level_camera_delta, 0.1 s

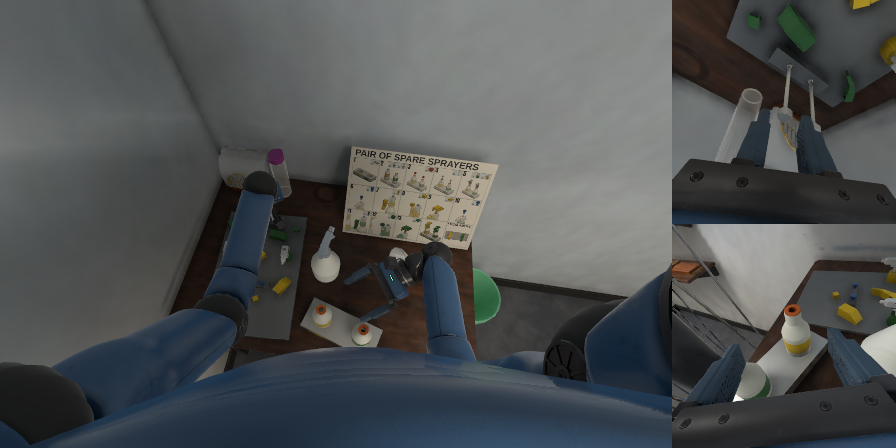R 55 822 222, -83 44 -34, -38 1 93, 94. L -208 822 517, -15 91 39, -93 0 -36, 32. Base. Camera 990, 0 88 47, 100 0 0

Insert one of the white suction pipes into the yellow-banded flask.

R500500500 L498513505 B500500500
